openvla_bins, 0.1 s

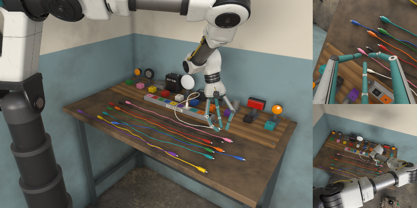R 273 99 1012, 24 93 28, -76 0 65, 26, tips 0 -20 200, 17 10 200, -17 10 200. Base. Camera 608, -1 -89 -46

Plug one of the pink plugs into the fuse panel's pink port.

133 134 127 126 130 128 33 128 130 128 126 127 128 131 126 128 128 128 128
